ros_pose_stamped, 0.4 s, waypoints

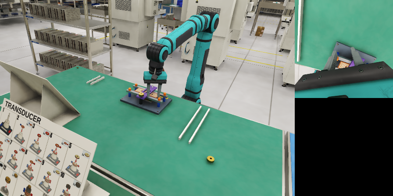R 506 -240 932, 0 -1 -100, 28 -96 1, 43. Camera 1453 -149 1460, -86 -11 -50, -16 99 6
pose: {position: {x: 0.5063, y: -0.2399, z: 0.9316}, orientation: {x: 0.990, y: 0.142, z: -0.003, w: 0.005}}
gripper: {position: 0.0429}

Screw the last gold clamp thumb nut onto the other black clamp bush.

pose: {position: {x: 0.5855, y: -0.1661, z: 0.9316}, orientation: {x: 0.850, y: 0.527, z: 0.001, w: 0.004}}
